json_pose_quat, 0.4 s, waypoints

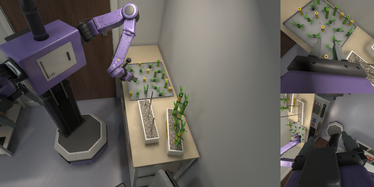R 402 -292 526, 14 26 -95, -17 -94 -28, 94. L 371 341 168, 16 69 -71, 97 -23 0, 40. Base. Camera 856 -340 1014, -33 54 -77, 81 59 6
{"right": {"position": [0.402, -0.292, 0.526], "rotation": [0.139, -0.984, 0.095, -0.058], "gripper": 0.094}, "left": {"position": [0.371, 0.341, 0.168], "rotation": [0.238, -0.725, -0.574, -0.297], "gripper": 0.040}, "base": [0.000, 0.000, 0.000]}

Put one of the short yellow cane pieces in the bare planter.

{"right": {"position": [0.401, -0.292, 0.526], "rotation": [0.138, -0.984, 0.095, -0.058]}, "left": {"position": [0.374, 0.485, 0.070], "rotation": [0.233, -0.731, -0.566, -0.303]}}
